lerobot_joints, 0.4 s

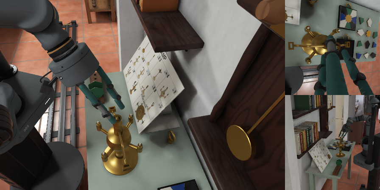R joints 45 -89 -12 115 -47 69 -44, 475 22 289, 52 -5 -86, 84 -15 52, 45. Torso joints 656. Base. Camera 617 -273 726, -13 65 -75, 97 25 5
{"j1.pos": 44.7, "j2.pos": -89.1, "j3.pos": -11.6, "j4.pos": 115.2, "j5.pos": -46.6, "j6.pos": 68.5, "j7.pos": -44.2, "grip.pos": 35, "t1.pos": 655.9, "forward.pos": 0.0, "left.pos": 0.0, "turn_left.pos": 0.0}

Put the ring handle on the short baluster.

{"j1.pos": 41.9, "j2.pos": -78.3, "j3.pos": 1.0, "j4.pos": 88.4, "j5.pos": -38.2, "j6.pos": 82.3, "j7.pos": -62.2, "grip.pos": 44, "t1.pos": 655.4, "forward.pos": 0.0, "left.pos": 0.0, "turn_left.pos": 0.0}
